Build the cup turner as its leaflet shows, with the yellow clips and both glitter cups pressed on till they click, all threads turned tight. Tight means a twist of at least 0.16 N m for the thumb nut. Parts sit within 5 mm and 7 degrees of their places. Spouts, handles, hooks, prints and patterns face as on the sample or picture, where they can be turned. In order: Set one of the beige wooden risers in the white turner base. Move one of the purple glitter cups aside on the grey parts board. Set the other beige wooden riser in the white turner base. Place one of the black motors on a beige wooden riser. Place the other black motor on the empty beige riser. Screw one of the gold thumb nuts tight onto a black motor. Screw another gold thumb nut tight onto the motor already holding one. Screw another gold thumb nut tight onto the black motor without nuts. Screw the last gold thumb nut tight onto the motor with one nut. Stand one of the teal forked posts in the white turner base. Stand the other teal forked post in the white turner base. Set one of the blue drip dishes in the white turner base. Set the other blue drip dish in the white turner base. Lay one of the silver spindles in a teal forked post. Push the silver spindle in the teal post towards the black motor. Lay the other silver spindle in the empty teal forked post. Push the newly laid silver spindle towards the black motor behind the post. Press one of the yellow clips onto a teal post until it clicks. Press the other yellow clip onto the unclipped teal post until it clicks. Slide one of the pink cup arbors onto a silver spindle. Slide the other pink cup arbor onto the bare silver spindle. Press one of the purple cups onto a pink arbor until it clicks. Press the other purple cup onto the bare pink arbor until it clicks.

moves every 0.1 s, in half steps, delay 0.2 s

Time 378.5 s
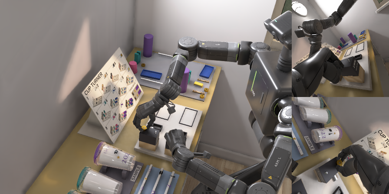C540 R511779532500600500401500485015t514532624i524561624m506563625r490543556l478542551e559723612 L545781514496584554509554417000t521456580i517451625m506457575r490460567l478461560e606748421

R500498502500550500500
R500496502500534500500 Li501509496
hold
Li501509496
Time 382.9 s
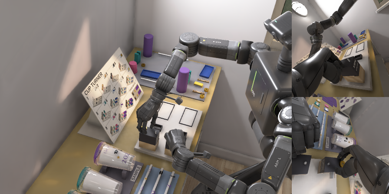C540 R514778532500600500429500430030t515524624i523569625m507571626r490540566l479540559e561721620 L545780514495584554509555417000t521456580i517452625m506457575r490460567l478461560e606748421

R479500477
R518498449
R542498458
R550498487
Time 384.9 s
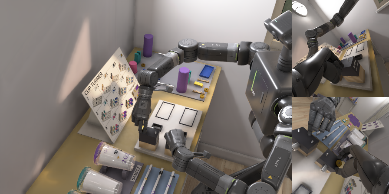C540 R510778533500600500487500401029t515525624i524569625m506569625r490540566l479540559e561727617 L545780514495584554509554417000t521456580i517452625m506457575r490460567l478461560e606748421

Rm500499500
Rt500506500i500494500m500493500
Rt500511500i500489500m500489500
Rt501507499i500497500m500497499r500500499
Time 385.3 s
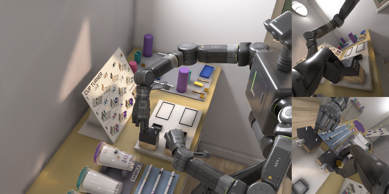C540 R510778533500600500495500400029t515525624i523569625m506569625r490540566l479540559e560730614 L545780514495584554509554417000t521456580i518452625m506457575r490460567l478461560e606748421

Rt502520493i499493497m500492496r500500498l500500498
Rt504534485i498487494m499486492r500500497
Rt505538481i497483493m499482491r500500497l501500497
Rt504537481i497482493m499480490r500500497 Li502512495
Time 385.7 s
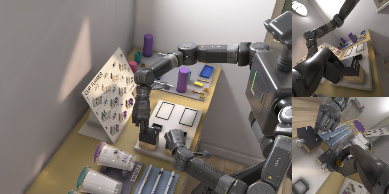C540 R510779533500600500495500400017t515531624i524563625m506564625r490540565l479540558e560730614 L545780514495584554509554417000t521456580i518452625m506457575r490460567l478461560e606748421

Rt504537482i497482493r500500497l501501498
Rr500500497l500500498
Rr500500497l500500498 Li500511495
hold
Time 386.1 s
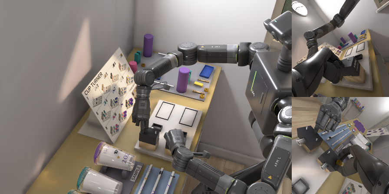C540 R510779533500600500495500400016t516532624i523562624m508563625r490540561l479540555e560730614 L544780514495584554510554417000t521456580i520452625m506457575r490460567l478461560e606748421

R500498498500506500500t503537481r500501497l500501498
R500498500500524500500
R500498500500542500500 Li502511495
R498498500500552502500r500501499l500501498
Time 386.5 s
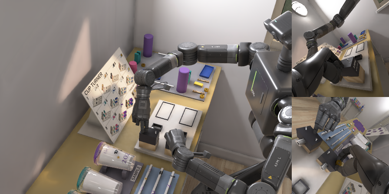C540 R510779533500600500493500400016t516531624i523562624m508563625r490540558l479540553e560730614 L545780514496584554509555417000t521456580i517452624m506457575r490460567l478461560e606748421

R498498500500554502500 Li502512494
R498498500500554500500
R496498501498556500500t508538481i498485494r499501499
R496498501500556500500e500476508 Li500512494
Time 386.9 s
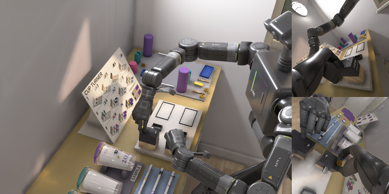C540 R511779533500600501461501408016t512531624i524561624m509564625r490541557l478542551e561728619 L544780514495584554509555417000t521456580i519451625m506457575r490460567l478461560e606748421

R496498501500556502500 Li499512495
R498498501500556500500t511538481i496486495m496478490r500501499 Li498511495
R498498501500556500500 Li500512495
R496498501500556500500 Li503513494
